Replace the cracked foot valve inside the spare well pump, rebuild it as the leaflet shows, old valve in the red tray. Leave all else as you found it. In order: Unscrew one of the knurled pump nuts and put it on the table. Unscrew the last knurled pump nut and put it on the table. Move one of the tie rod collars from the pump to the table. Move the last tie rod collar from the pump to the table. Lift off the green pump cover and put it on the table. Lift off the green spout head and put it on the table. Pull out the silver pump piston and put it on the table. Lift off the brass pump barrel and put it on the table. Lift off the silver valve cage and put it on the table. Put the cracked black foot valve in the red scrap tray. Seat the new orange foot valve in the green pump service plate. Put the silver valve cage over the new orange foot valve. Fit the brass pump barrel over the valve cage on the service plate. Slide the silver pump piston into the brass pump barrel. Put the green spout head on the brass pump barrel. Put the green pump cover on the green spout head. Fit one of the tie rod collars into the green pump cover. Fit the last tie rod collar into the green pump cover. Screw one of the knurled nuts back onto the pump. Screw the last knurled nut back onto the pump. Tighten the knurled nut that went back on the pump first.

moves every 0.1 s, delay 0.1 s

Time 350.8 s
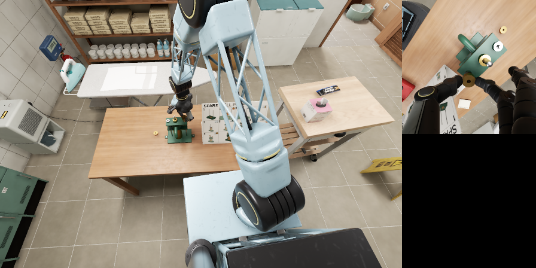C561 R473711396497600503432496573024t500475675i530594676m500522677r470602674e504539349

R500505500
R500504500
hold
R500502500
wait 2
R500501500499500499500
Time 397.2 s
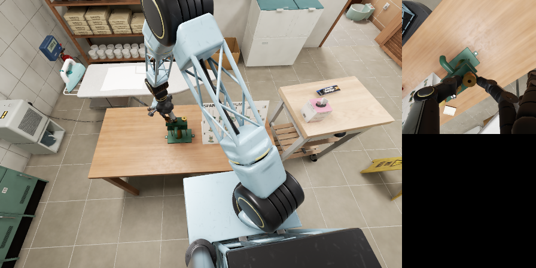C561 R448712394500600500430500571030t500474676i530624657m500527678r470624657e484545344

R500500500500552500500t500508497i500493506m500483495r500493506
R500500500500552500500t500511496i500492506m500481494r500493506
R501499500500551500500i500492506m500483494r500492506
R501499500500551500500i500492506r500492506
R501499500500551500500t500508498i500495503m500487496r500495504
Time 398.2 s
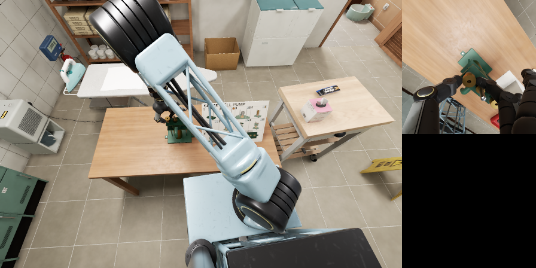C561 R448712395500600500564500577029t500473675i530616663m500526678r470614666e470548333

R501500500500448500500t500498500m500502500r500505496
R500499500500449500500t500498500r500505496
R501500500500449500500
R501500500500449500500e517498514
R500500500500449500500t500501500i500508494m500499500r500508493
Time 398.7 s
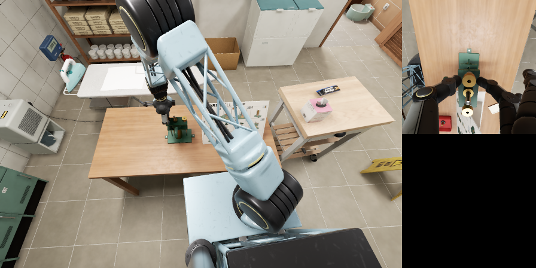C561 R448713395500600500477500597033t500471676i530617663m500527678r470617664e480546341

R499500499500450500500t500504500m500496500
R501500500500453500500
R501500500499470500500t500504500m500496500
R500500500499488500500t500501500i500499500m500496499
Rt500505498i500496503m500490496r500499500
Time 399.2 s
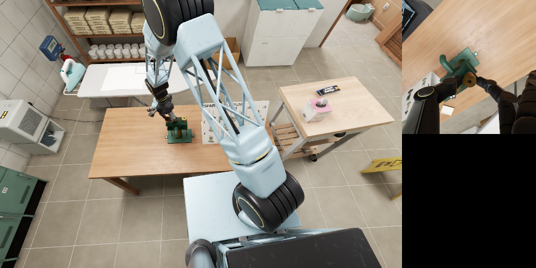C561 R448713394500600500418500557027t500474676i530625657m500525678r470622660e488546346

Rt500509496i500493506m500484494r500495504
R501499500500504500500t500510496i500492506r500492506
R501499500500521500500t500510497i500492506m500484495r500494505
R501499500500540500500i500492506r500496503
R500499500500550500500i500492505r500498501
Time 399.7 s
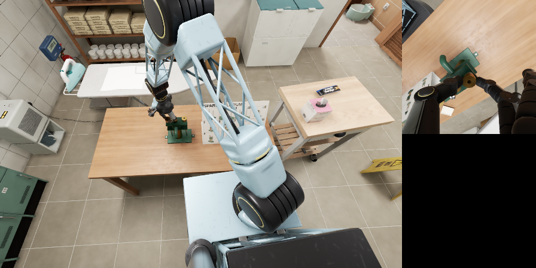C561 R448713395500600500430500571024t500476675i530614665m500523677r470610669e485546344

R500499500501551500500i500492505
R500499500501551500500i500492505r500499501
R501499500500551500500i500492505r500496502
R501499500500551500500i500492505
R501499500500550500500t500507498i500495503m500488496r500498501
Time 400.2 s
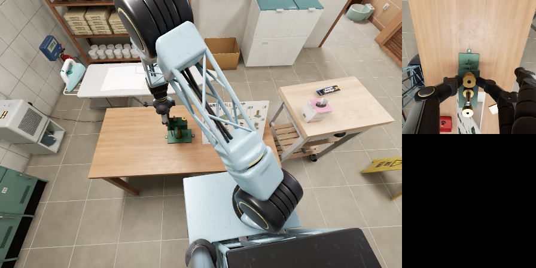C561 R448713395500600500515500599024t500475675i530603673m500523677r470606671e474547336

R501499499500550500500t500503499i500502499m500496499r500503499
R500499500500544500500t500500499i500505497m500501500r500504498
R500499500500510500500t500499500i500505497
R501499500500473500500m500501500
R501499500500452500500t500499500m500501500
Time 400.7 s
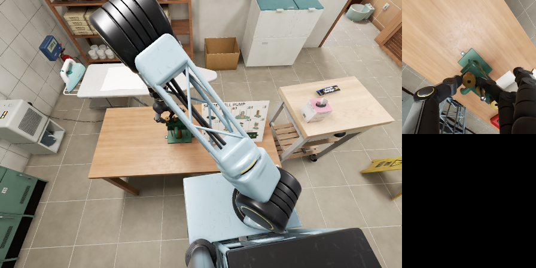C561 R448713395500600500563500577028t500474675i530604672m500525678r470609670e470548333

R501500500500448500500t500497500m500502500
R500500500500448500500
R500500500500449500500m500502499
R501500500500450500500i500505497m500501500r500504497
R501500500500450500500t500501500i500520485m500498500r500516487
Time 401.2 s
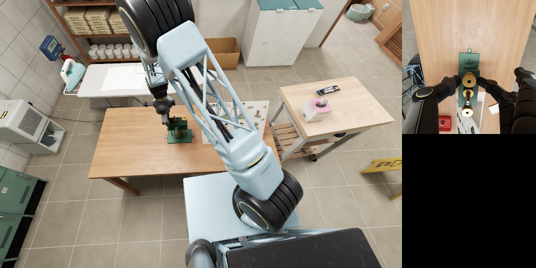C561 R448713395500600500477500597033t500471675i530605671m500527678r470609670e481546341

R500500500500449500500t500504500i500519486m500496500
R500500500500456500500m500496500
R501500500500490500500t500504500m500496500
R501499500500527500500t500501500i500501500m500497499r500501500
R500499499500548500500t500505498i500495504m500490496r500495505e478501483
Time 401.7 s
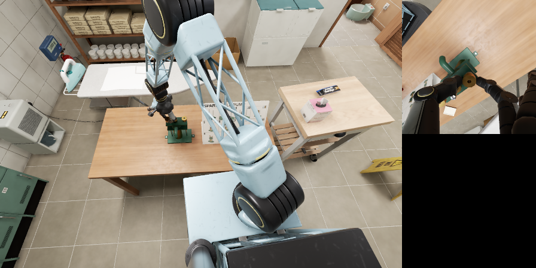C561 R448713395500600500430500571028t500474676i530624657m500525678r470624657e485545344

R500500500500552500500t500509497i500493506m500483494r500493506
R500500500500552500500i500490508m500483494r500490508
R500499500500551500500t500510497i500493505m500483494r500491507
R500499499500551500500i500495503r500494504
R500499499500551500500t500508498m500487496r500499501
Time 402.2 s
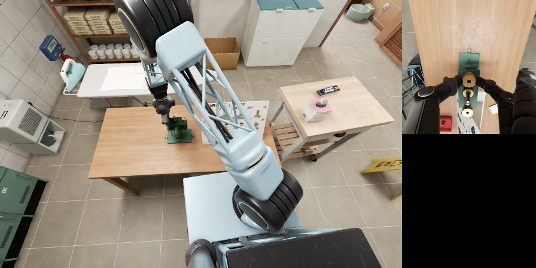C561 R448713395500600500514500599025t500475675i530609670m500523677r470611668e474547336

R500499500501551500500t500502499i500505497m500496499r500503498
R500499500501544500500t500499500m500501500r500506496
R500499500500510500500
R501500500500473500500t500499500
R501500501500452500500t500499500i500503498m500500499
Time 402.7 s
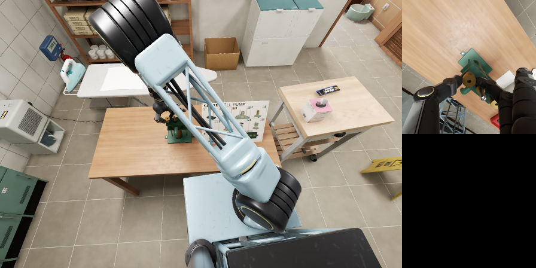C561 R448713395500600500564500577028t500474675i530610669m500526678r470613667e470548333

R501500500500448500500t500497500m500502500
R500499500500448500500m500502500
R501500500500449500500t500498500
R501500500500449500500i500503498r500502498e518498514
R500500500500449500500t500501500i500513489m500499500r500512490
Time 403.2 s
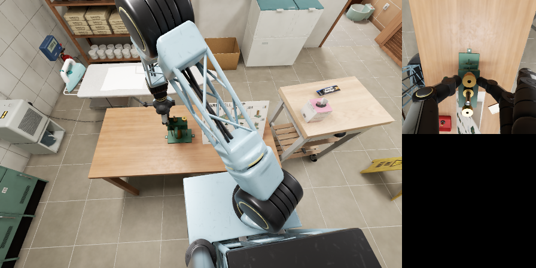C561 R448713395500600500477500597033t500471676i530612668m500527678r470613667e480546341

R500500500500449500500t500504500m500496500
R501500500500453500500
R501500500499470500500t500504500m500496500
Rt500501499m500497499r500501499
R500500499500499500500t500504498i500500499m500491497r500497503
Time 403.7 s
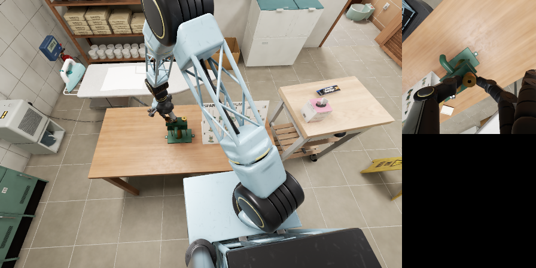C561 R448713395500600500418500557027t500474676i530621660m500525678r470625657e487546346

Rt500509497i500496503m500485495r500493506
Ri500493506m500484495r500492506
R501499500500504500500t500510497i500494505m500484494r500492506
R500499500500521500500i500496503m500483494r500492506
R500499500500539500500i500496503r500492505
